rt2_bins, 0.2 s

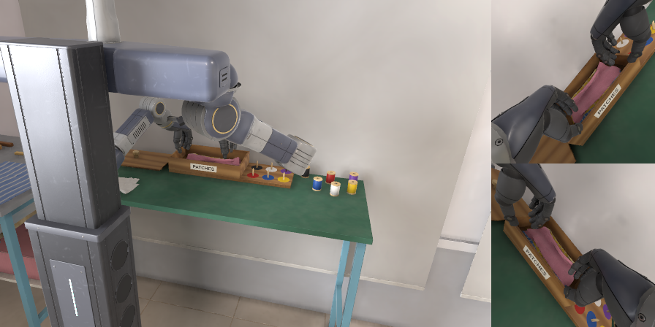R 581 -95 117, 13 0 -99, 93 35 13, 24, tips 15 27 124, 21 67 126, 4 66 125, -13 67 122, -28 68 109. L 579 72 117, 13 0 -99, -93 33 -13, 24, tips 15 -28 125, 21 -66 126, 4 -67 125, -13 -67 122, -28 -69 109. Base. Camera -643 -456 631, 89 20 -40, 24 -97 4

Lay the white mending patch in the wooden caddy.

0 123 128 128 128 129 128 189 128 128 128 128 128 128 128 128 128 128 128 128 128 128 128 123 128 129 129 129 128 192 128 128 128 128 128 128 128 128 128 128 128 128 128 128 128 128 128 128
